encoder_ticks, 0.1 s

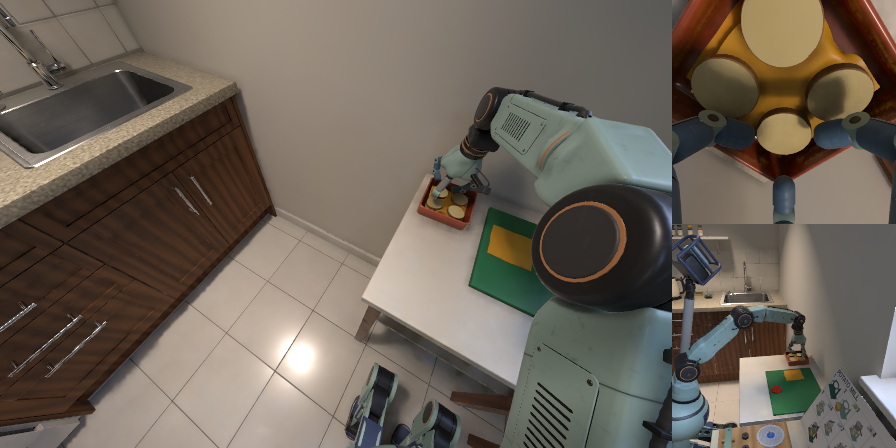R joints -18 35 59 0 65 -89, 617 211 39, 11 11 -99, -28 96 8, 48, tips 0 -32 133, 28 16 133, -28 16 133. Torso joints 80. Base. Camera 66 246 514, 49 29 -82, 50 -86 0
1843,2441,2725,2050,2792,1036,48,0,-32,133,28,16,133,-28,16,133,80,0,0,2048

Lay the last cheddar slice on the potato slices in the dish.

1845,2399,2753,2051,2782,1031,48,0,-32,133,27,16,133,-28,16,133,80,0,0,2048
